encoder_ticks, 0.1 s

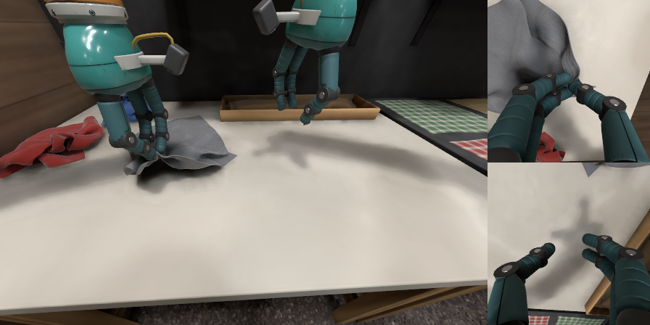R joints 74 44 -54 104 73 -100 50, 461 -109 116, 10 0 -100, 94 34 9, 36, tips 0 -27 146, 12 26 147, -12 26 147. L joints 67 47 -54 111 76 -100 68, 409 130 78, -1 0 -100, -100 8 1, 0, tips 0 8 145, 12 -5 145, -12 0 146. Torso joints 479. Base. Head -3 40. Camera 193 -4 222, 77 -4 -64, -5 -100 0
2894,2546,1436,3231,2883,908,2618,36,0,-27,146,12,26,147,-12,26,147,2815,2585,1434,3313,2908,912,2820,0,0,8,145,12,-5,145,-12,0,146,479,0,0,2048,2015,2503

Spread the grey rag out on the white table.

2894,2546,1436,3232,2883,908,2619,37,0,-27,146,12,26,147,-12,26,147,2835,2601,1410,3355,2948,919,2846,0,0,-16,131,12,11,137,-12,19,135,479,0,0,2048,2016,2501
